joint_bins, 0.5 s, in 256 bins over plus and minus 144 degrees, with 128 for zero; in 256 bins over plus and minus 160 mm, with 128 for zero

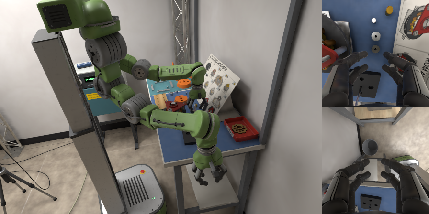R joints 64 -17 73 51 138 130 -96, 286 -576 131, 10 -2 -99, -97 24 -10, 25, tips 18 -20 146, 18 21 147, -18 21 147, -18 -20 147. L joints -35 26 26 43 141 117 -18, 518 -110 63, -1 1 -100, 97 -23 -1, 35, tips 18 25 146, 18 -25 146, -18 -25 146, -18 25 146. Torso joints 787. Base. Camera 9 -951 759, 27 79 -56, 92 -38 -11

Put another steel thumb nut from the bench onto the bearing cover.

128 128 129 128 127 129 127 50 128 128 128 128 128 128 128 128 128 128 128 128 128 129 125 128 129 126 129 70 128 128 128 128 128 128 128 128 128 128 128 128 122 128 128 128
